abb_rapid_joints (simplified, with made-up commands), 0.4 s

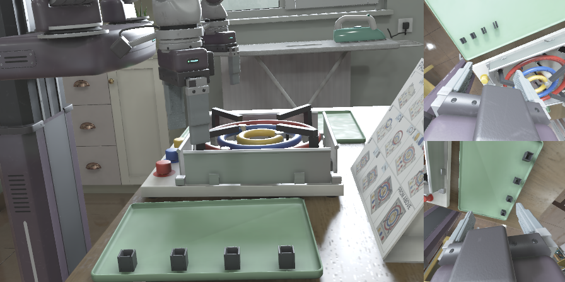R joints 37 27 17 126 -1 10 -65, 292 -361 201, 0 0 -100, 48 -88 0, 94. L joints 1 -5 62 111 4 12 48, 292 191 189, 1 -1 -100, 81 -59 2, 94. Torso joints 782. Base. Camera 416 -1059 383, -12 95 -28, 99 10 -7
T_ROB_R: MoveAbsJ [36.6,27.1,17.2,126.0,-0.6,9.8,-64.8], v10, fine, tool0;
T_ROB_R: g_MoveTo 93.9;
T_ROB_L: MoveAbsJ [1.5,-5.2,62.3,110.6,4.2,11.8,48.4], v10, fine, tool0;
T_ROB_L: g_MoveTo 94.0;
Set_torso [781.6];
Set_base [0.0,0.0,0.0];

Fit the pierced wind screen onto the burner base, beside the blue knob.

T_ROB_R: MoveAbsJ [36.5,26.0,18.8,125.1,-0.8,10.1,-64.4], v20, fine, tool0;
T_ROB_L: MoveAbsJ [21.6,1.0,55.1,107.0,-0.2,16.3,16.5], v300, fine, tool0;
